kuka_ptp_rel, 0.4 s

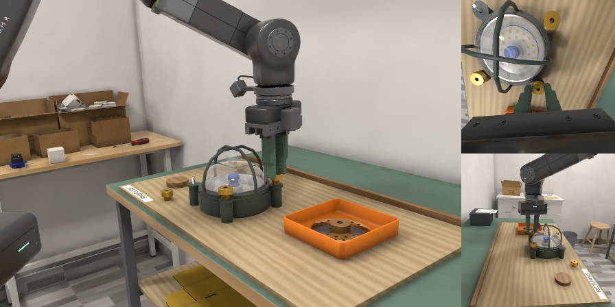R joints -20 48 70 0 62 -124, 628 136 80, 0 0 -100, 59 81 0, 23. Torso joints 413. Camera 616 -608 298, -9 97 -24, 100 8 -5

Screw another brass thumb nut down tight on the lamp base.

PTP_REL {A1 0.03, A2 -0.07, A3 0.14, A4 0.09, A5 -0.22, A6 47.41}
GRIP(0.3)
